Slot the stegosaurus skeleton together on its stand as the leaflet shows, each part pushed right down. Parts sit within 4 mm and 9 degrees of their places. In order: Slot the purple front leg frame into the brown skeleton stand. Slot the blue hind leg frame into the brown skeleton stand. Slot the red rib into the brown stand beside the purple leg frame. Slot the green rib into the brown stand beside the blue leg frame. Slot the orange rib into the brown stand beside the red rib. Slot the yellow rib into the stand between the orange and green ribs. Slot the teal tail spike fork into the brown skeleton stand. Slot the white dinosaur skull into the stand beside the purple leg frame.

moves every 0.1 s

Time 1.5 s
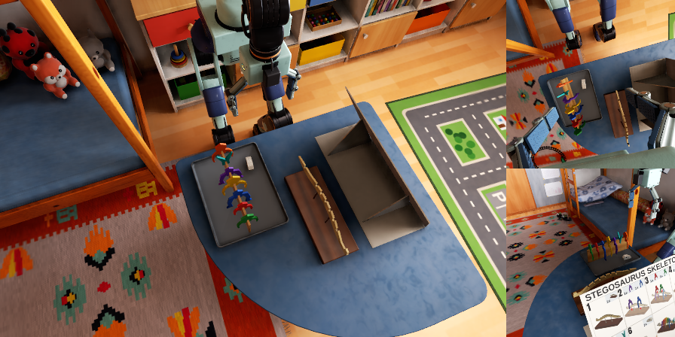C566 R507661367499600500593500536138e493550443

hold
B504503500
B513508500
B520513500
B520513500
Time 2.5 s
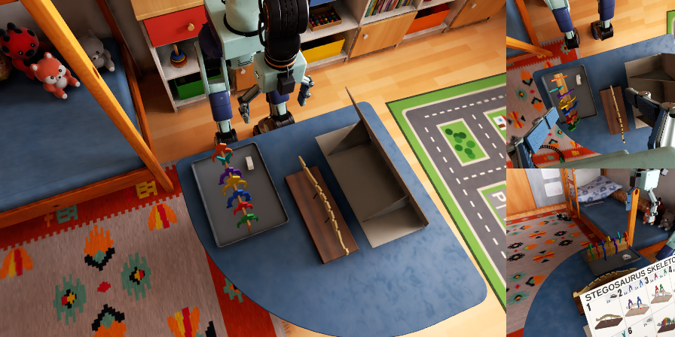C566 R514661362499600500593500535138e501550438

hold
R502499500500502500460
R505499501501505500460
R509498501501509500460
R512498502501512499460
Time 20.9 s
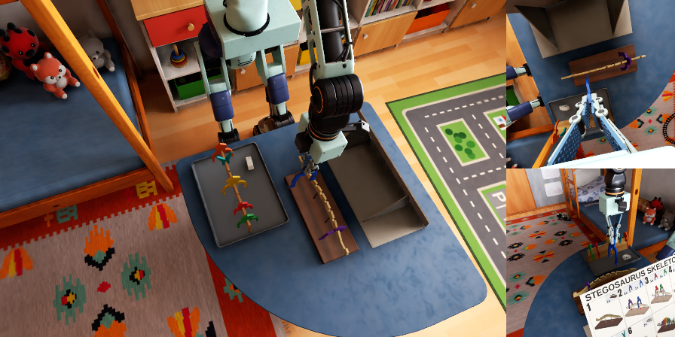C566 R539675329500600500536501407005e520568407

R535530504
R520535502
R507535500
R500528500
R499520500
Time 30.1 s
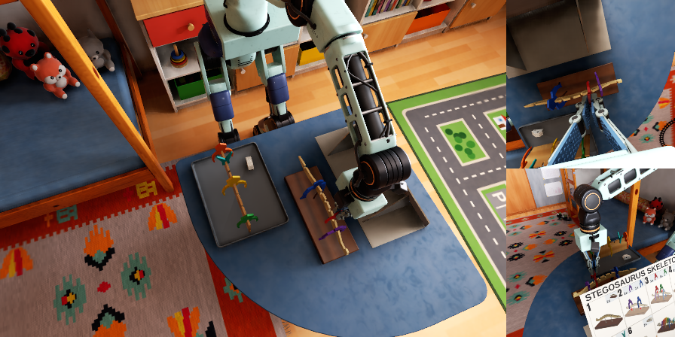C566 R559694305500600500535500406005e531601385

R500505500
R500501500
hold
hold
R499505499500499500500
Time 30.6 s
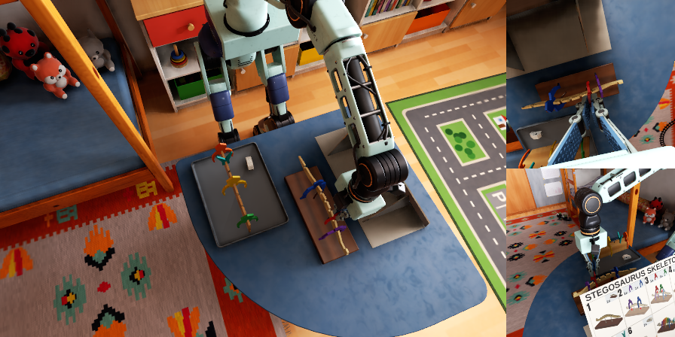C566 R559696304500600500535500406005e531601385

R499510499
R499512499
R499512500
R500512500
R500511500
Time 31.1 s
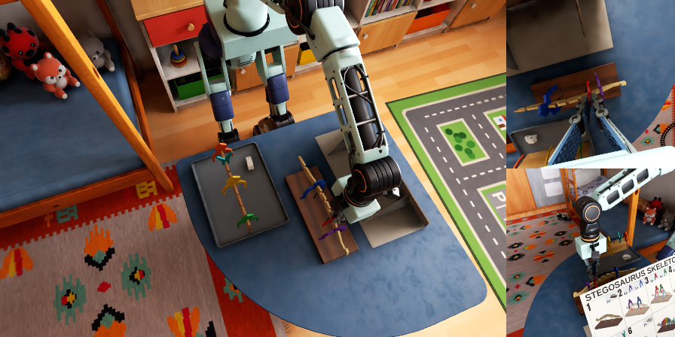C566 R559702304500600500536500407005e532604383

R500509500
R500507500
R500504500
hold
hold
R500504500501500500514
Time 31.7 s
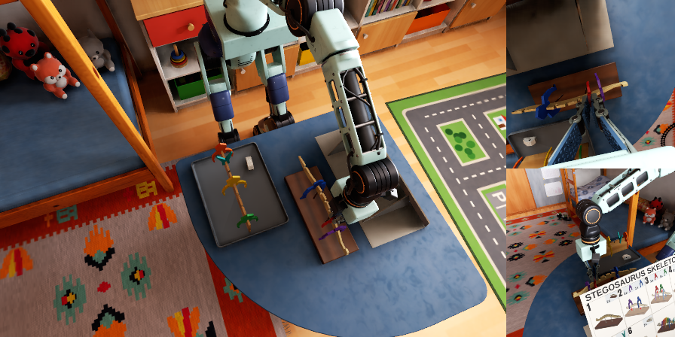C566 R559704304500600500536500407005e532605383

R500504500501500500509
hold
hold
R500499499
hold
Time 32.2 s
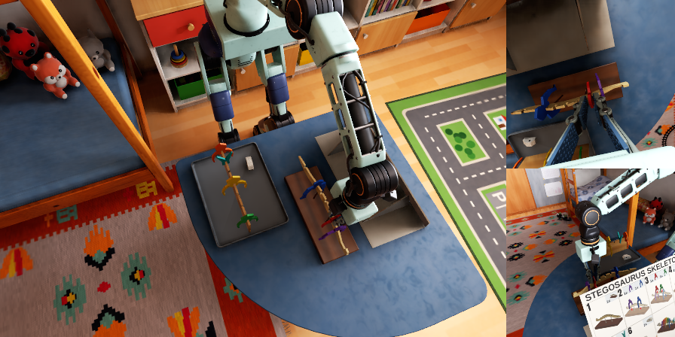C566 R559705304500600501536501407015e532606383

hold
hold
R500493500
R499486500499500500500
R497477500
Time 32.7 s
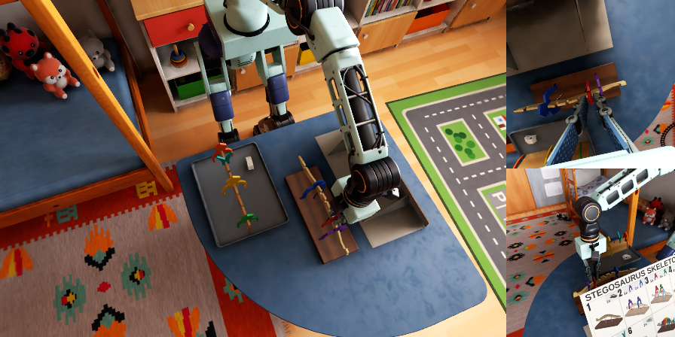C566 R558701304500600500536500407015e531604383

R492473501500500500507
R476474501
R461479500
R453485500
R452489501
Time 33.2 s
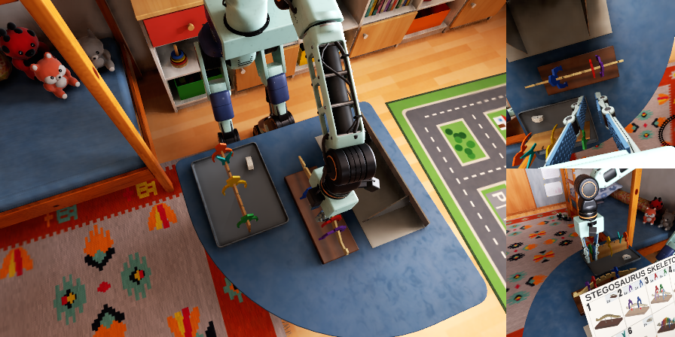C566 R541689304500600500536500407022e524592386

R452492501
R452494501
R452497501
R452499501
R452501500
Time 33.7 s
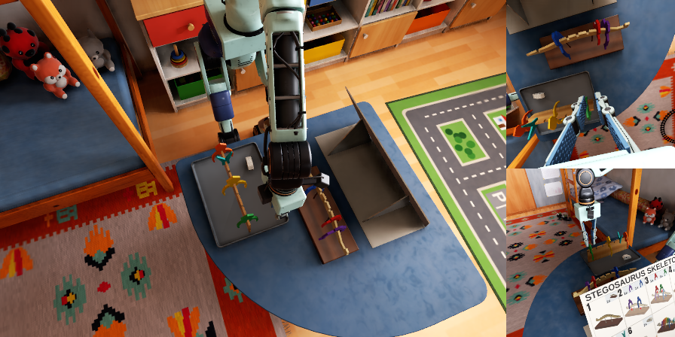C566 R514687305500600500536500407022e511585387

R452504500
R458509500
R467514501
R481517500
R494517500
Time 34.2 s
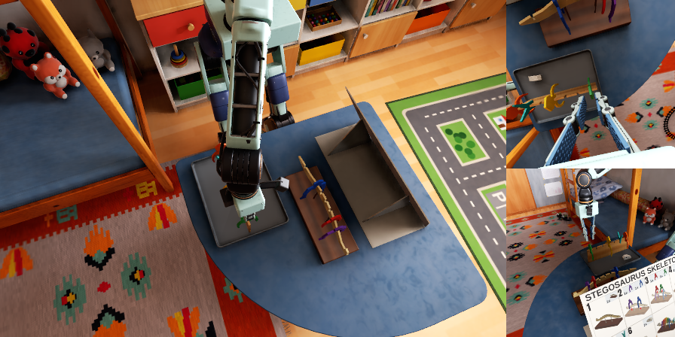C566 R497693306501600500536500407022e502586385

R500511500
R501505500
hold
hold
hold
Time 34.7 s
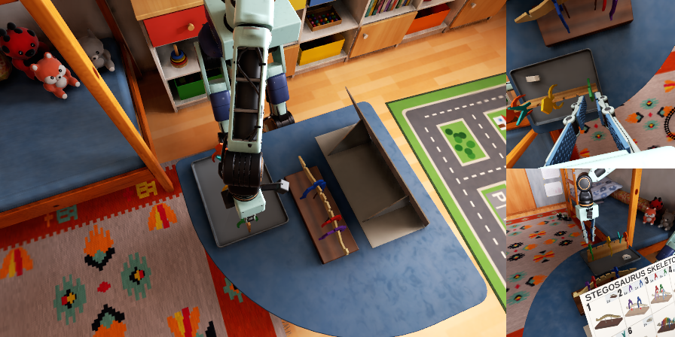C566 R497696306500600500536500407022e503587385

R500509500
R500518500
R500522500
R500519500
R500514500
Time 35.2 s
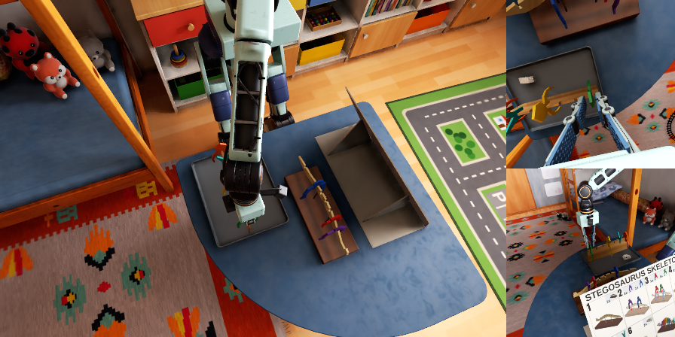C566 R497705306500600501536501407022e503591382

R500507500
R500502500
hold
R500500500499500500478
hold
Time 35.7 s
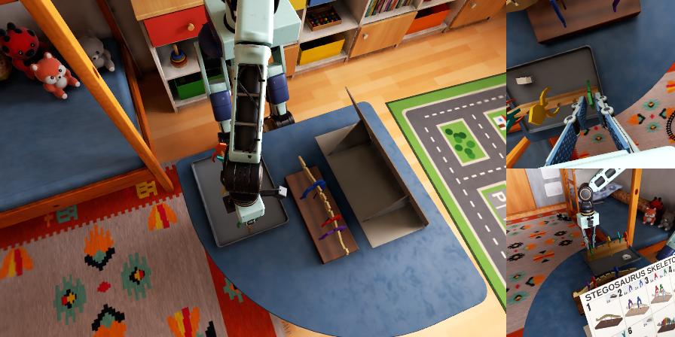C566 R497706306500600500536500407015e503592382

hold
hold
hold
hold
hold
hold
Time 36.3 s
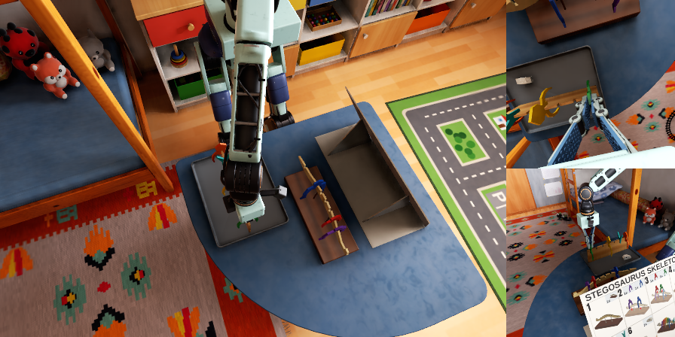C566 R497706306500600499536499407005e503591382

R499493500
R499485500
R500475500
R503469501
R514466505e503483512
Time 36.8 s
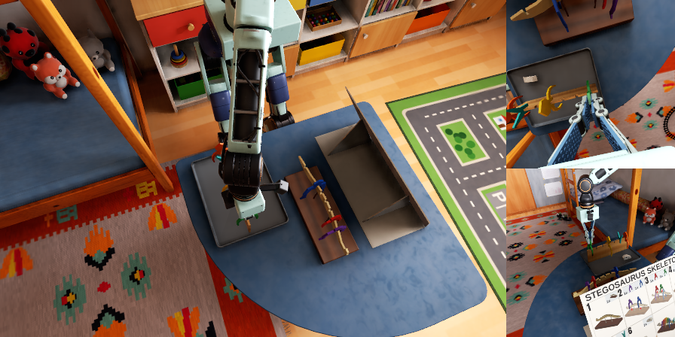C566 R497696306500600499536499407005e503587385

R527467509501500500500
R538473513
R544481515
R546487516
R547491517
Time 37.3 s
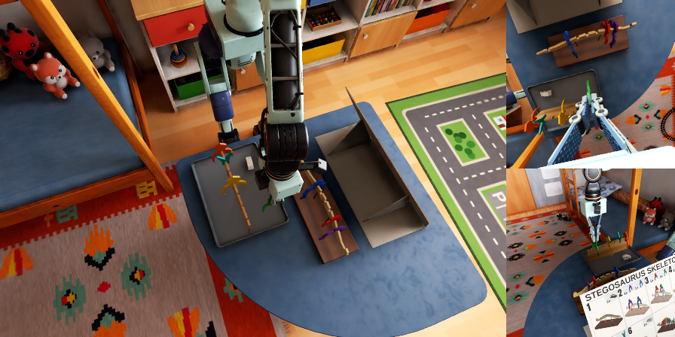C566 R518683313500600499536500407005e511578394

R548494517
R548497516
R547502516
R546508516
R537516513
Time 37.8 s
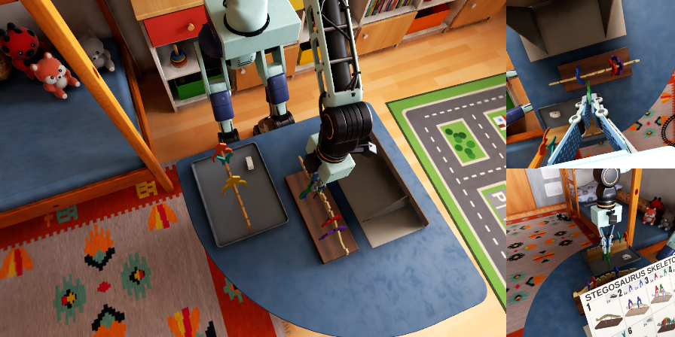C566 R544683321500600500536500407005e523576399

R527523509
R514522505
R505518502
R501511500
R500506500
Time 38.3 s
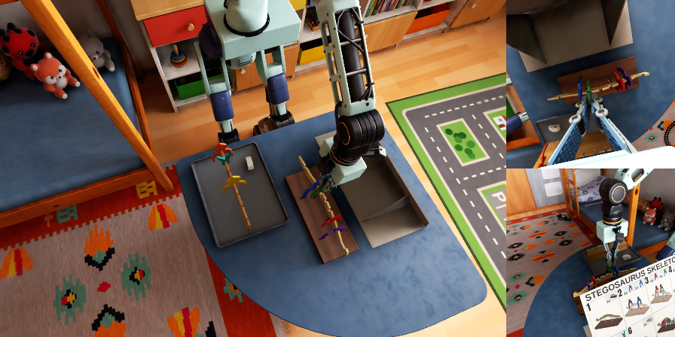C566 R551693324500600500536500407005e527580397

hold
hold
hold
R500503499
R501507499501499501500
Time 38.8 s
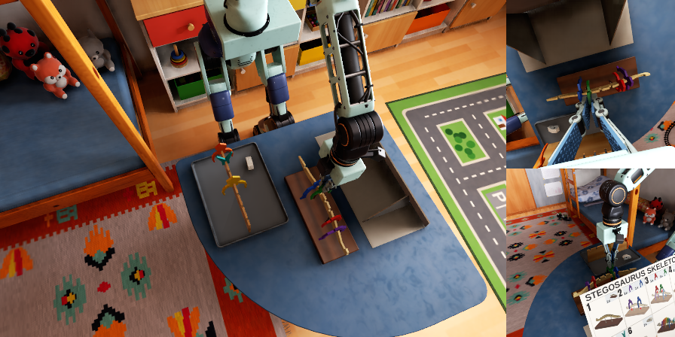C566 R551694324500600500536500407005e527580397

R501511500
R500512500
R500511500
R500510500
R500510500
